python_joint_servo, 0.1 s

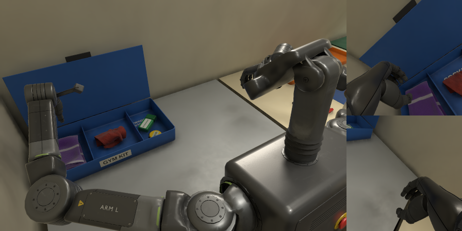R joints 91 74 -71 104 77 -66 21, 535 -367 163, 0 0 -100, 98 18 0, 30, tips 15 24 124, 21 69 125, 4 70 125, -12 70 121, -27 72 109. L joints 98 55 -67 67 73 -63 10, 685 429 235, 18 0 -98, -98 2 -18, 34, tips 15 -22 124, 21 -71 126, 4 -71 125, -12 -71 121, -28 -73 109. Torso joints 187. Base. Camera -114 387 777, 68 -36 -64, -49 -87 -3
right.servo_j([1.584, 1.283, -1.240, 1.813, 1.352, -1.159, 0.372])
right.gripper.move(0.030)
right.move_thumb(0.015, 0.024, 0.124)
right.move_index(0.021, 0.069, 0.125)
right.move_middle(0.004, 0.070, 0.125)
right.move_ring(-0.012, 0.070, 0.121)
right.move_little(-0.027, 0.072, 0.109)
left.servo_j([1.702, 0.952, -1.170, 1.167, 1.266, -1.093, 0.172])
left.gripper.move(0.034)
left.move_thumb(0.015, -0.022, 0.124)
left.move_index(0.021, -0.071, 0.126)
left.move_middle(0.004, -0.071, 0.125)
left.move_ring(-0.012, -0.071, 0.121)
left.move_little(-0.028, -0.073, 0.109)
torso.move(0.187)
base.move(0.000, 0.000, 0.000)

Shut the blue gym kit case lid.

right.servo_j([1.584, 1.283, -1.239, 1.814, 1.352, -1.160, 0.372])
right.move_index(0.021, 0.068, 0.125)
left.servo_j([1.742, 0.911, -1.182, 1.206, 1.186, -1.017, 0.271])
left.gripper.move(0.028)
left.move_thumb(0.015, -0.024, 0.124)
left.move_index(0.021, -0.068, 0.126)
left.move_middle(0.004, -0.069, 0.125)
left.move_ring(-0.012, -0.070, 0.121)
left.move_little(-0.028, -0.071, 0.109)
